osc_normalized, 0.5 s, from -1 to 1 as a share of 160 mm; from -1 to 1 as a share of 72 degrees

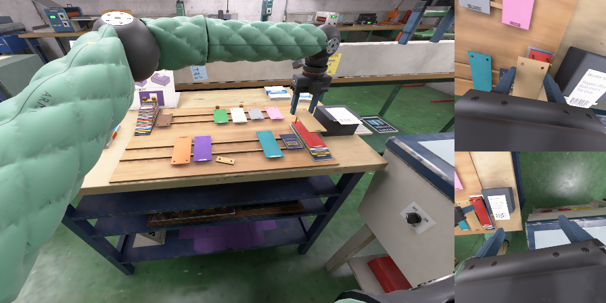R 598 -719 308, 0 0 -100, 0 -100 0, 110. L 643 -426 94, -1 1 -100, -13 -99 -1, 57. Camera 142 -29 399, 74 -18 -65, -24 -97 -1

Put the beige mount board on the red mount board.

[0.002, 0.003, 0.001, 0.000, 0.000, 0.000, -1.00, -0.002, -0.103, -0.040, 0.000, 0.000, 0.000, 0.03]
